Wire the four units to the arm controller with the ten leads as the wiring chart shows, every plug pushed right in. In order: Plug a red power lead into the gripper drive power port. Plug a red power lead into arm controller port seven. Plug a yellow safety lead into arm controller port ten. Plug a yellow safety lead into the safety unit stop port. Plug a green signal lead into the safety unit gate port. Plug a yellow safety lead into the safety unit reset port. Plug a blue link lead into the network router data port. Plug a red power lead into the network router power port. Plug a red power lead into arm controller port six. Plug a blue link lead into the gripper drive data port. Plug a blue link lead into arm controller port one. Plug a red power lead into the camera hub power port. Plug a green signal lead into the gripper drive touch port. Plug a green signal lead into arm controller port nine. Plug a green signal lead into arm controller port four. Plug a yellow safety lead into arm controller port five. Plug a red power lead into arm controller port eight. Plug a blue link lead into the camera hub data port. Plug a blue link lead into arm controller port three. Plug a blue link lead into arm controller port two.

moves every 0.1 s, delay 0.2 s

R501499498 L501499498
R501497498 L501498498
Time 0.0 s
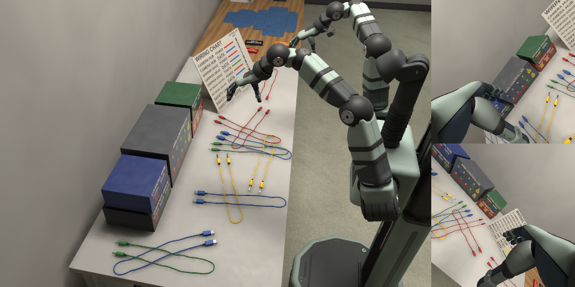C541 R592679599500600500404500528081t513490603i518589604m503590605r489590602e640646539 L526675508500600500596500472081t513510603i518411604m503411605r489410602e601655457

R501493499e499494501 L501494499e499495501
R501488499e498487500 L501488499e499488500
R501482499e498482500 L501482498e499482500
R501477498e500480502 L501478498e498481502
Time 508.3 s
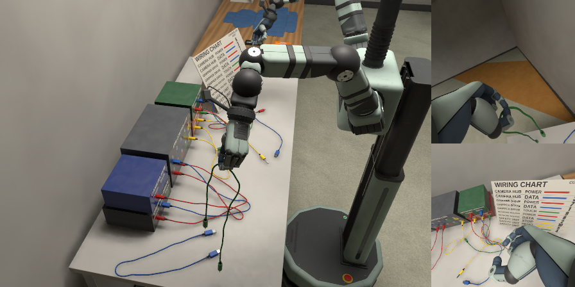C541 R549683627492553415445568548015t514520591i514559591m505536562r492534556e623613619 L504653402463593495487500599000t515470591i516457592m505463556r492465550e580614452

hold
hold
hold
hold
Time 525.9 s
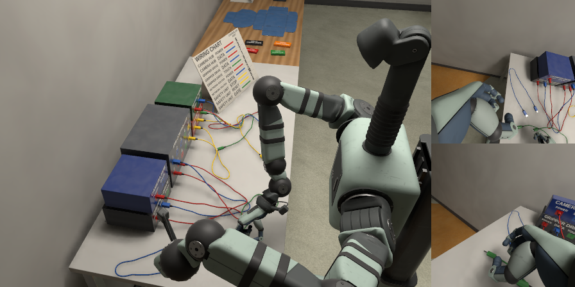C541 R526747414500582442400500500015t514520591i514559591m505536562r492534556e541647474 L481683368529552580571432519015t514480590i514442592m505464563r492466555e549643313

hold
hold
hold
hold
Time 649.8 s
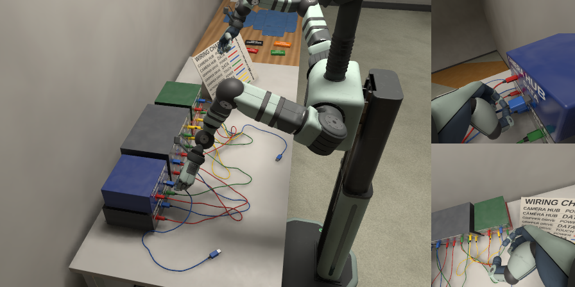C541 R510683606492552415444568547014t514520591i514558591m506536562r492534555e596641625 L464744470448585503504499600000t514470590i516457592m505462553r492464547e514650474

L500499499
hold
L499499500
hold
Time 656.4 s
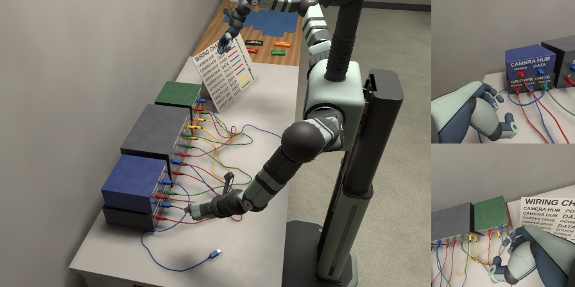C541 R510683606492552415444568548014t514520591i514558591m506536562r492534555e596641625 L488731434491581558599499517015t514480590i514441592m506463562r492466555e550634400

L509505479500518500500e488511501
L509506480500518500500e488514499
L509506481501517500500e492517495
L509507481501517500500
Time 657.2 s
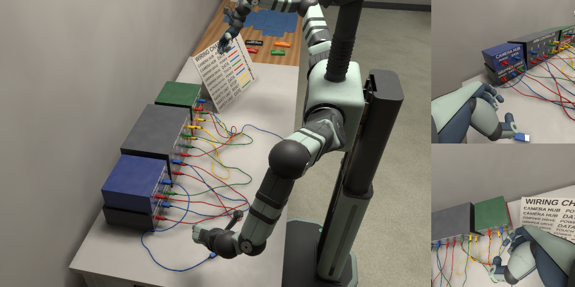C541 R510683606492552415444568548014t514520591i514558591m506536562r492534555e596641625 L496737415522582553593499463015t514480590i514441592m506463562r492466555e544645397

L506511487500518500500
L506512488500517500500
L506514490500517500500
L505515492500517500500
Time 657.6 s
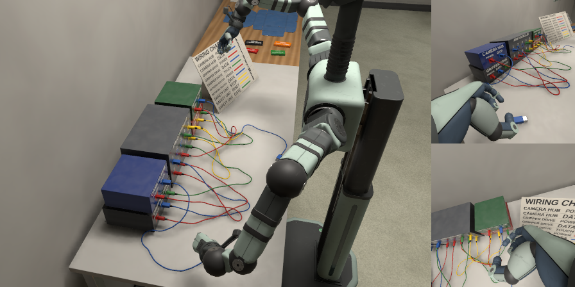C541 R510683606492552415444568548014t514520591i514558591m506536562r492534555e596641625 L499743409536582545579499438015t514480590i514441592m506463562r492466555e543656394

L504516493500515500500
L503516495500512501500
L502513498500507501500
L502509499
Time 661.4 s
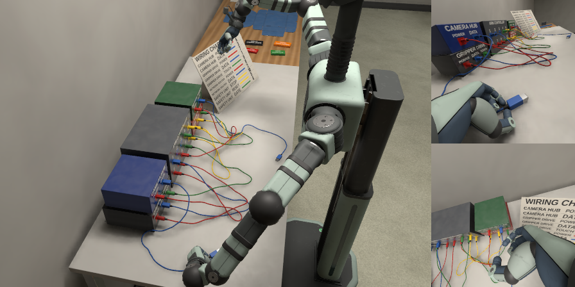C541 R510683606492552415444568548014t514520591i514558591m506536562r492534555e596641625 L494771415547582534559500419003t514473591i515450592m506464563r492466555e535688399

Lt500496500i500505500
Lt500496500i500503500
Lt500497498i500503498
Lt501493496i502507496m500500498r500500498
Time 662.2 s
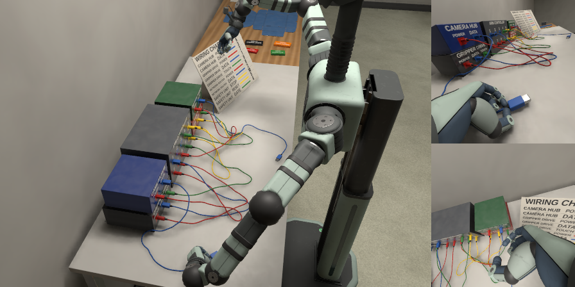C541 R510683606492552415444568548014t514520591i514558591m506536562r492534555e596641625 L494771415547582534559500419000t514470591i517456592m506464560r492466554e535688399

L501495501r500500498
L500492500t501495498i501505498m500500497r500500498
L501488500r500500498
L502484500m500500497r500500498
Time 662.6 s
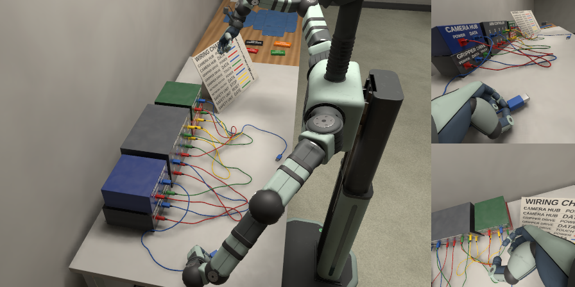C541 R510683606492552415444568548014t514520591i514558591m506536562r492534555e596641625 L494770415547582534559500419000t514470590i516456592m506464557r492466551e535687399

L502481500m500499498r500500498
L501483500
L501488501
L501494501r500499499
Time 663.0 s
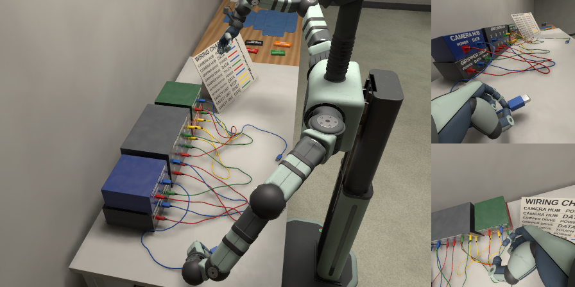C541 R510683606492552415444568548014t514520591i514558591m506536562r492534555e596641625 L495763415546582534559500419000t514470591i516456592m506463554r492466549e535680397

hold
hold
L501495501500498500500
L500489502500494500500
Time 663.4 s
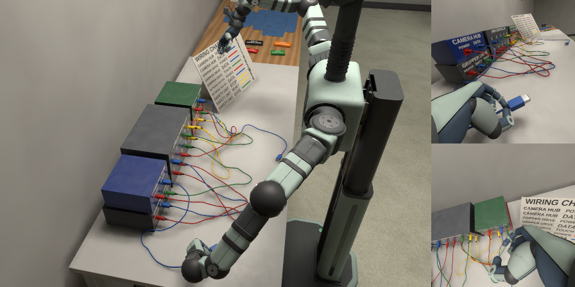C541 R510683606492552415444568548014t514520591i514558591m506536562r492534555e596641625 L495761415547582534559500419000t514470591i516456592m506463554r492465548e535678397

L500482504500489500500
L500477506500485500500
L500473506500483500500
L500472506500482500500e516464495
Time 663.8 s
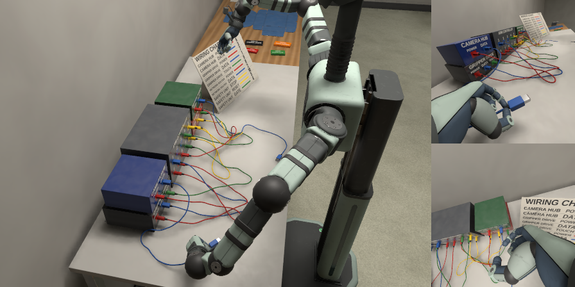C541 R510683606492552415444568548014t514520591i514558591m506536562r492534555e596641625 L494754417541582541570500429000t514470591i516456592m506463554r492465548e537668395

L499473507500481500500t501494497i501506497e517465497
L499474507500482500500i500505497r500499499e515468500
L498476508500482500500i500506496m500500499
L497479511500482500500i500505497
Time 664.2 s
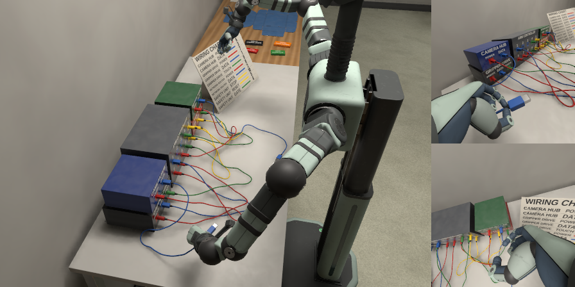C541 R510683606492552415444568548014t514520591i514558591m506536562r492534555e596641625 L493744420530582550586500449000t514470591i517456592m506463554r492465548e543656394

L496481513499482500500i501505497
L496481513499482500500e498472516
L496481513500482501500e492472522
L495482514500482501500e494475521
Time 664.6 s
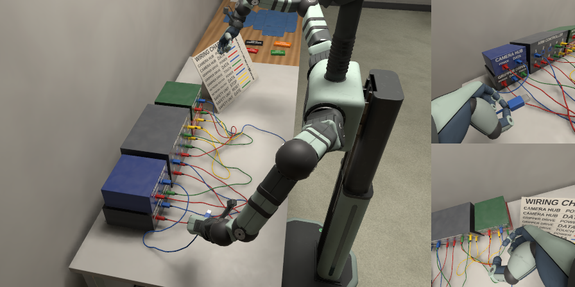C541 R510683606492552415444568548014t514520591i514558591m506536562r492534555e596641625 L490734425513582556598499478000t514470591i516456592m506463553r492464547e547640398

L495482514500482500500e494475523
L496482514500482500500e494475525
L496483514500482500500e493477529
L496483514500482501500e494478531
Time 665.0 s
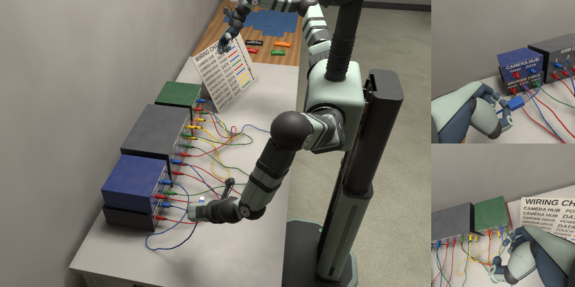C541 R510683606492552415444568548014t514520591i514558591m506536562r492534555e596641625 L487727431499582557600500503000t514470591i516456592m506463553r492464547e545631406

L496485516500482501500e497480529
L496487518500482500500e498482529
L496490518499482500500e496483533
L496491518499482500500e493485541
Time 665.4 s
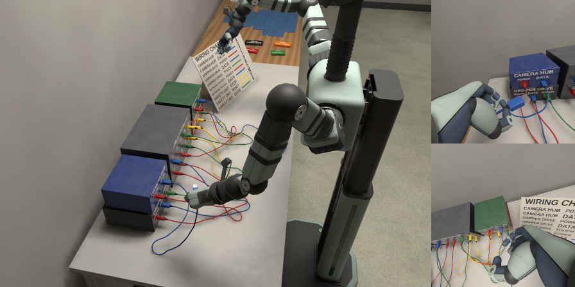C541 R510683606492552415444568548014t514520591i514558591m506536562r492534555e596641625 L485720438482582555595500531000t514470591i516456592m506463553r492464547e543621418

L496491519500482500500
L495491519500482500500
L496492519500482501500
L496492518500483501500
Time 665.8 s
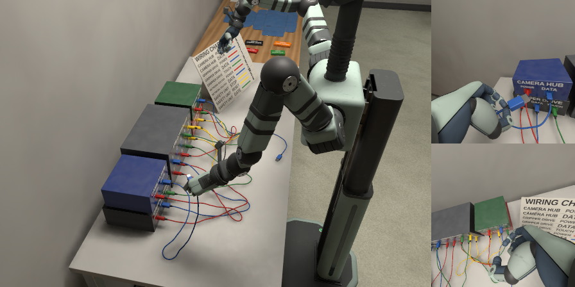C541 R510683606492552415444568548014t514520591i514558591m506536562r492534555e596641625 L482716446469582548583499556000t514470591i516456592m506463553r492464547e541614437

L498494513500487500500
L499495507500491500500e506502533
L499497502e503501512
Le500501504
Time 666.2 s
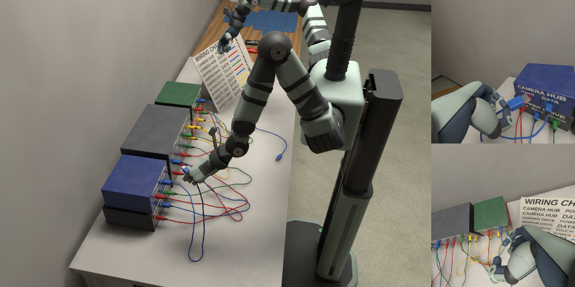C541 R510683607492552415444568547014t514520591i514558591m506536562r492534555e596641625 L480714453459582539569500572000t514470591i516456592m506463553r492464547e541612467

hold
L501500499
hold
hold
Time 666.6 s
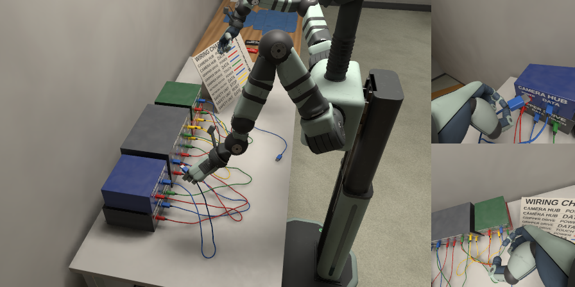C541 R510683606492552415444568548014t514520591i514558591m506536562r492534555e596641625 L480713453458582538567500574000t514470591i516456592m506463553r492464547e542612470

L501500498
L501500496
L501500497
hold
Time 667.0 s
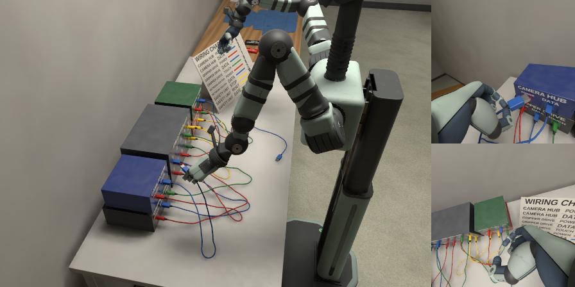C541 R510683606492552415444568547014t514520591i514558591m506536562r492534555e596641625 L480713453458582538567500574000t514470591i516456592m506463553r492464547e542612469

hold
hold
B499497500
B495490500
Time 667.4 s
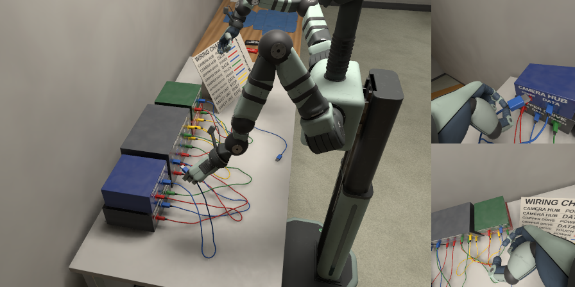C541 R510683606492552415444568547014t514520591i514558591m506536562r492534555e596641625 L480713453458582538567500574000t514470591i516456592m506463553r492464547e542612469

B490480500
B486469500
L505497503500499501500 B481460500
L503497504 B478453499
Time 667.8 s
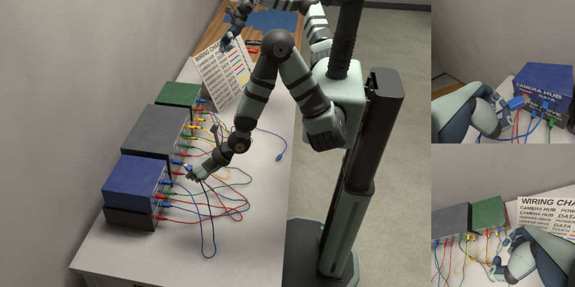C541 R513683610492553416444568548014t514520591i514558591m506536562r492534555e599641629 L483714457458582539567499574000t514470591i516456592m506463553r492464547e545612473

B476448499
B475445500
B474445500
B475447500
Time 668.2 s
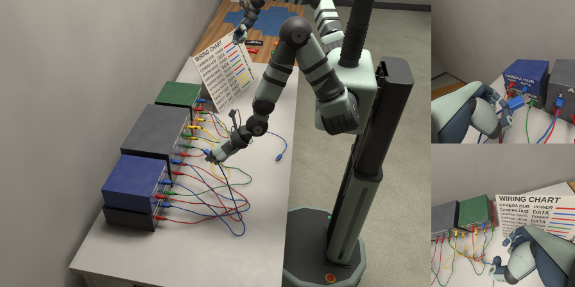C541 R531683633492552415444568548014t514520591i514558591m506536562r492534555e617641652 L501713481457582538567500574000t514470591i516456592m506463553r492464547e562612497

L501500498 B477450499
B480456499
B483465500
B487473500
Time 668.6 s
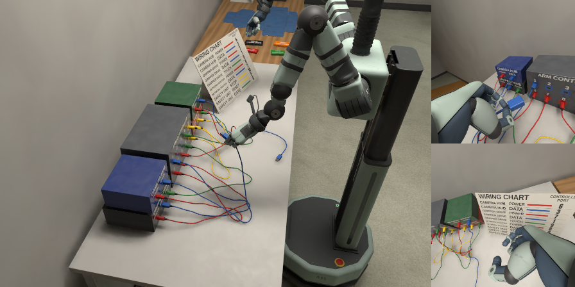C541 R545683651491552415444568548014t514520591i514558591m506536562r492534555e629641668 L514713499457582538567500574000t514470591i516456592m506463553r492464547e574612512

B493483500
hold
hold
hold
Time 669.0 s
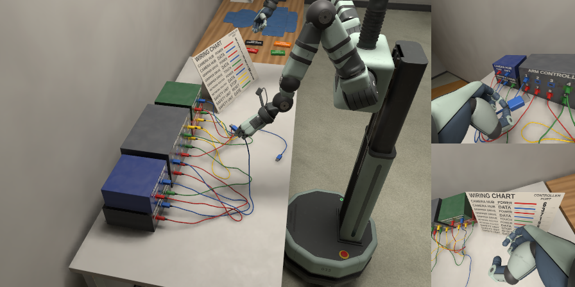C541 R552683661491552415444568548014t514520591i514558591m506536562r492534555e637641678 L521713508457582538567500574000t514470591i516456592m506463553r492464547e582612523

hold
hold
hold
hold
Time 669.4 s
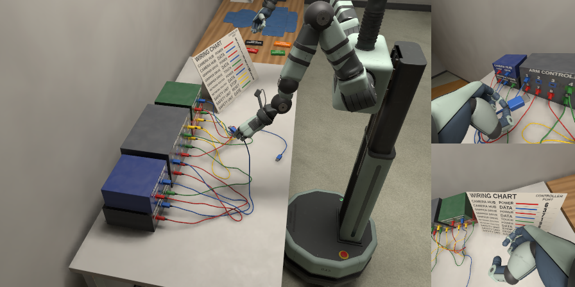C541 R551683659492553415444568548014t514520591i514558591m506536562r492534555e637641678 L520714506458582539567500574000t514470591i516456592m506463553r492464547e582612523

hold
hold
hold
hold
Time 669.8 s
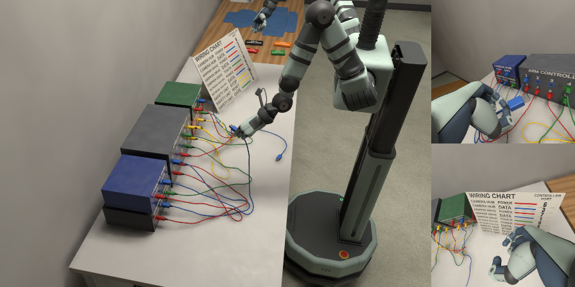C541 R551683660491552415444568548014t514520591i514558591m506536562r492534555e637641678 L520713507457582538567500574000t514470591i516456592m506463553r492464547e582612523

hold
Le499497483
Le499494466
Le499496461
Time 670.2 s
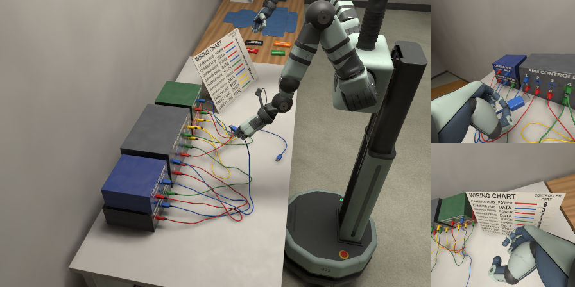C541 R551683660491552415444568548014t514520591i514558591m506536562r492534555e637641678 L521713507457582538567500574000t514470591i516456592m506463553r492464547e582612523

Le499499461
L501500499e498502461
Le497505462
Le497508462
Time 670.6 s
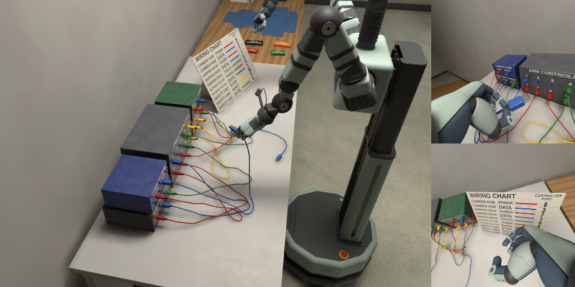C541 R551683660491552415444568548014t514520591i514558591m506536562r492534555e637641678 L520713507457582539567500574000t514470591i516456592m506463553r492464547e583610507

Le496511463
Le496514464
L501501499500499500500e494514473
L500504502500497500500e489509499
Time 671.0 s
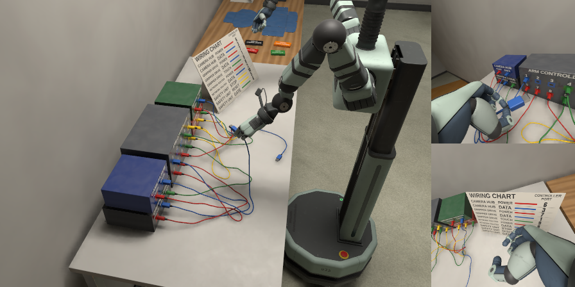C541 R551683660491552415444568548014t514520591i514558591m506536562r492534555e637641678 L520713507457582538567500574000t514470591i516456592m506463553r492464547e581615486

L498507507500494501500
L497512513500490501500
L496516518501486501500
L495519519501484502500
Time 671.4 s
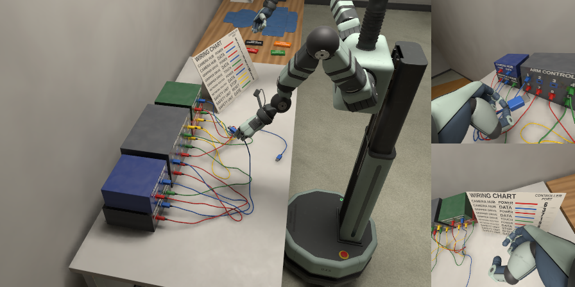C541 R551683659491553415444568548014t514520591i514558591m506536562r492534555e637641678 L520716509454582535561500579000t514470591i516456592m506463553r492464547e577617488

L494520518501485502500
L490520515501487502500
L486520510501488501500
L481521507500491500500
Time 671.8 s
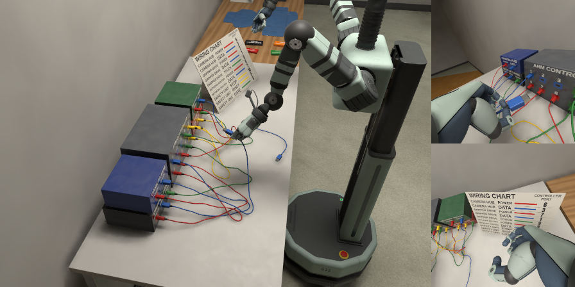C541 R551683660491552415444568548014t514520591i514558591m506536562r492534555e637641678 L515726518445580524540500591000t514470591i516456592m506463553r492464547e565627519

L478520505500494500500
L477519504500494501500
L477518505500495501500
L477516506500496500500
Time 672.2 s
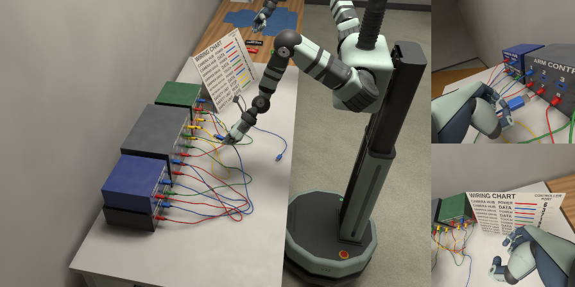C541 R551683660491552415444568548014t514520591i514558591m506536562r492534555e637641678 L505735521442580517529500596000t514470591i516456592m506463553r492464547e559638526

L477513506500496500500
L476511505500497500500
L477509505500497500500
L478508506
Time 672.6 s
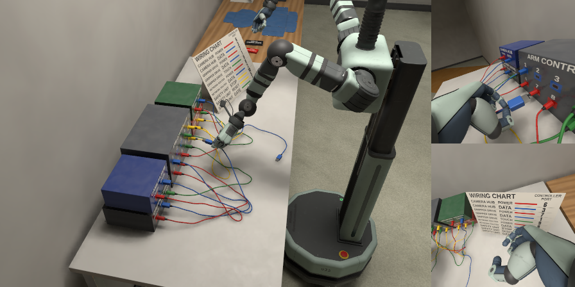C541 R551683660491552415444568548014t514520591i514558591m506536562r492534555e637641679 L496741523442580514524500597000t514470591i516456592m506463553r492464547e556645528

L479506505
L481504504500499501500
L485503502
L490502501
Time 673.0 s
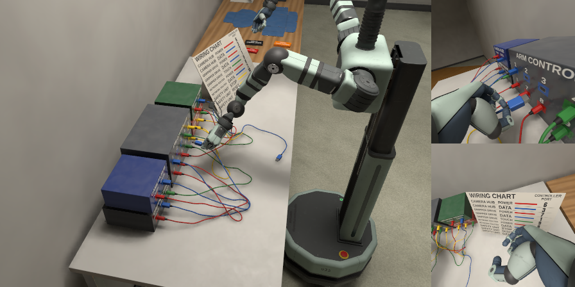C541 R551683660491552415444568548014t514520591i514558591m506536562r492534555e637641679 L485744526441580512521500598000t514470591i516456592m506463553r492464547e554653531

L494500500
hold
L501500499
hold
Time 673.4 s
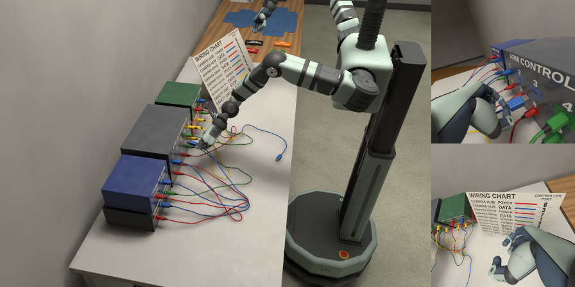C541 R551683660491552415444568548014t514520591i514558591m506536562r492534555e637641679 L481745527441580512521501598000t514470591i516456592m506463553r492464547e554657532

hold
hold
L499499499501499498500
L497499499501497495500
L496499499501494494500
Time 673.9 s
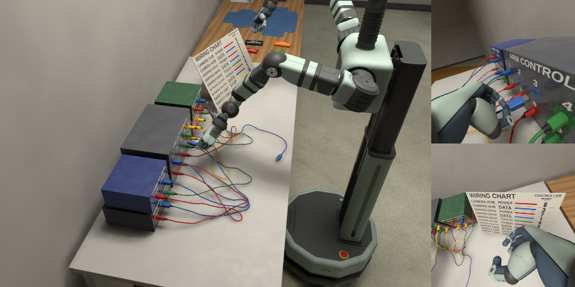C541 R551683660491552415444568548014t514520591i514558591m506536562r492534555e637641679 L481745527441580512521501598000t514470591i516456592m506463553r492464547e554658532

L496500499501493493500
L496500499501494494500
L497499499501496495500
L500499499501498497500
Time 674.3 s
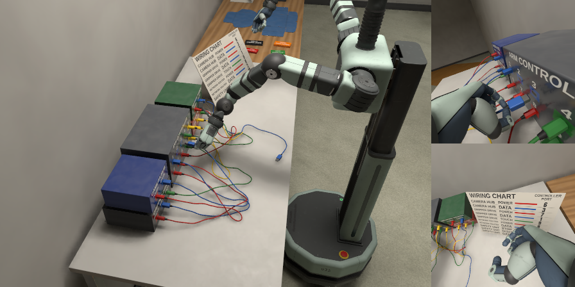C541 R551683660491552415444568548014t514520591i514558591m506536562r492534555e637641679 L479746527448585509513497599000t514470591i516456592m506463553r492464547e553660532

L501499499
hold
hold
L498499499
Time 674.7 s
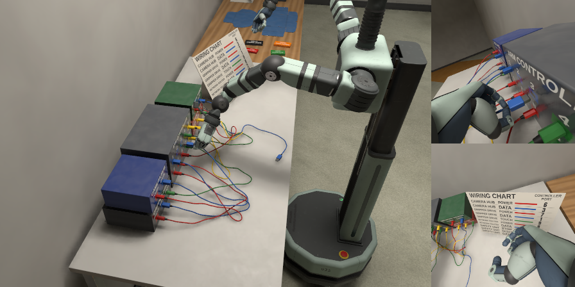C541 R551683660491552415444568548014t514520591i514558591m506536562r492534555e637641679 L478746527451587508509496599000t514470591i516456592m506463553r492464547e553662533

L496499499
L495499499
L495500500
L496500500
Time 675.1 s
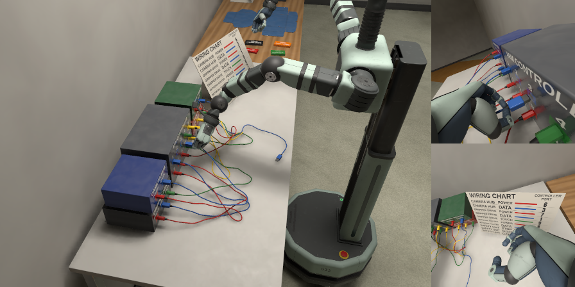C541 R551683660491552415444568548014t514520591i514558591m506536562r492534555e637641679 L477745527451587508509496599000t514470591i516456592m506463553r492464547e553663533

L497499500
hold
L499499499i501506497
Lt502493497i501507496
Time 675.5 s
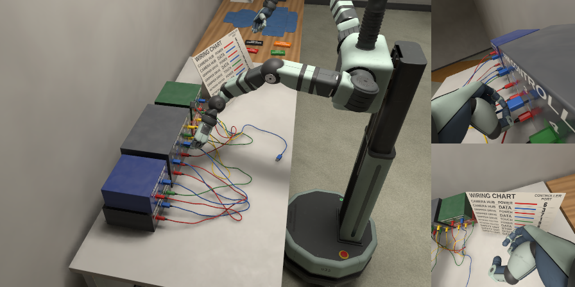C541 R551683660491552415444568548014t514520591i514558591m506536562r492534555e637641679 L475745528451587508509496599000t513470591i516456592m506463553r492464547e553665534

Lt502492496i501508495
Lt503489494i503510493
L500499499500499503500t504482489i503516488m500500501r500500501
L500498500501499506500t504478485i502519483
